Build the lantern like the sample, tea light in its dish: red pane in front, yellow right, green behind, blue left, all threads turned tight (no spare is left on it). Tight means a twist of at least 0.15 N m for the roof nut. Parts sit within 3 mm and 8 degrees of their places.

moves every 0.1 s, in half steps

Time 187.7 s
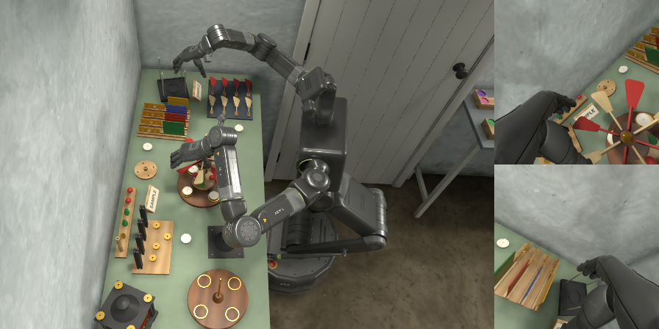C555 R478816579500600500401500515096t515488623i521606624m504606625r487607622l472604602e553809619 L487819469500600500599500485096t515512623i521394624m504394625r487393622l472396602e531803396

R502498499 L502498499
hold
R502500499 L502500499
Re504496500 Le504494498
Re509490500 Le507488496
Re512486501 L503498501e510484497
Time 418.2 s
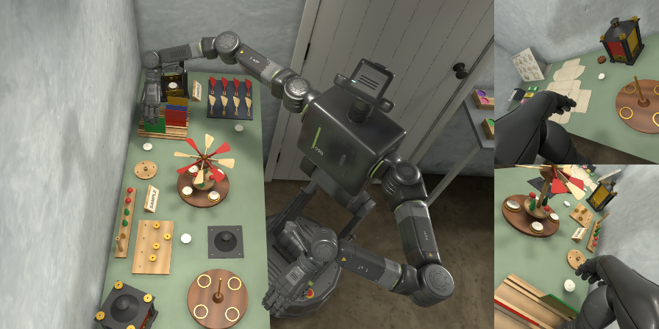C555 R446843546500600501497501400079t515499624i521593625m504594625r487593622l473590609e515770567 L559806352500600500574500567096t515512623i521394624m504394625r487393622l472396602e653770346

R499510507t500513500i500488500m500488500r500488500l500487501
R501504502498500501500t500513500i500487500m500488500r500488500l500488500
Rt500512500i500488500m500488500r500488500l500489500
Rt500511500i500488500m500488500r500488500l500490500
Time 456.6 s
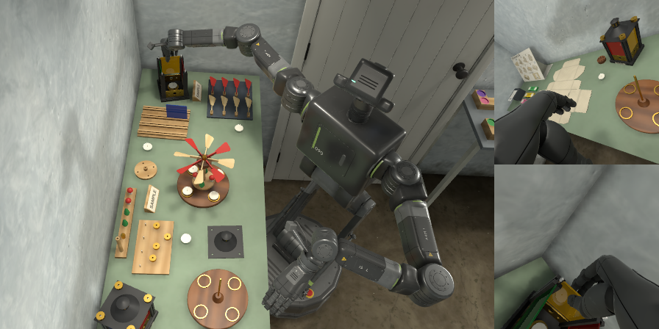C555 R449839623499600503462496592000t515541624i520555625m504553625r488551621l472550609e534771582 L559806352500600500574500567096t515512623i521394624m504394625r487393622l472396602e653770346

R501512497t500503499i500498499m500499499r499500500
R502508499t500499500i500501500m500501500r500501500
Rt500499500m500501500r501501500l500502500
Rt500498500i500502500m500502500r501502500l500503500
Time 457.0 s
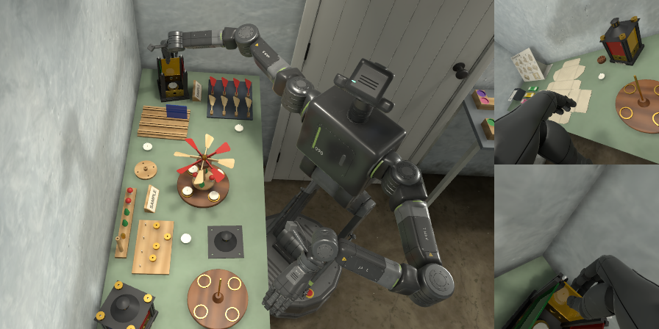C555 R449842623499600503462496592002t515539625i520557626m504554625r488552621l473551609e534771581 L559806352500600500574500567096t515512623i521394624m504394625r487393622l472396602e653770346

Rt500498500i500502500m500503500r500503500l500504500
Rt500494500i500506500m500506500r500508500l500506500
Rt500494500i500504500r500508500l500510500
Rr500506500l500507500
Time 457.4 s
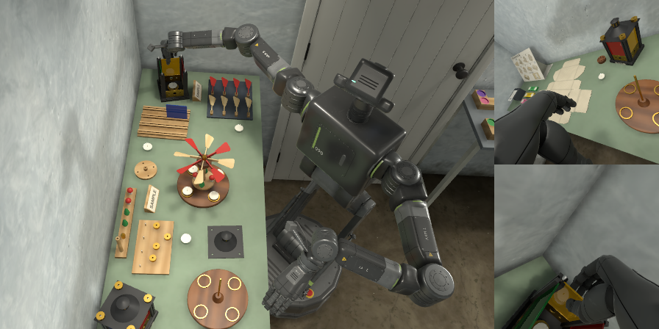C555 R449841623499600503462496592012t515534625i520561626m504560625r488560621l473560609e534771581 L559806352500600500574500567096t515512623i521394624m504394625r487393622l472396602e653770346

R501484497l500506500
R501464497t500501500i500499500r499500500l500501500
R504440489t500497500i500503500m500504501r500503500l500505500
R505424479m500504501e524498513
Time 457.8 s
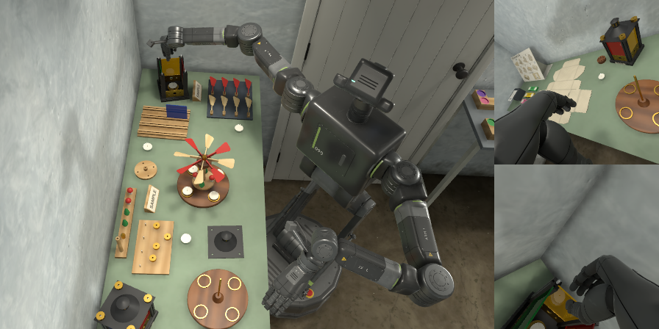C555 R449835623499600504462496592014t515533625i520561626m504561625r487562621l473563609e536770582 L559806352500600500574500567096t515512623i521394624m504394625r487393622l472396602e653770346

R511434450500508500500m500503500r500503500e521500512
R518464415497518499500
R522494391497524499500
R522512384499526498500
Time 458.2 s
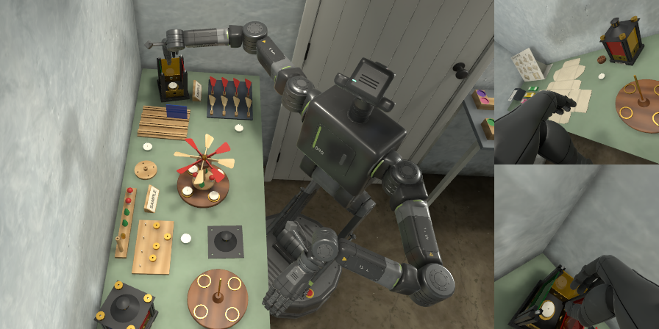C555 R453827606499600503474497596020t515530625i521564626m504564625r488565621l473567609e539770584 L559806352500600500574500567096t515512623i521394624m504394625r487393622l472396602e653770346

R522522382499524498500
R522524379496524497500
R523526381496524497500
R524526383497524499500
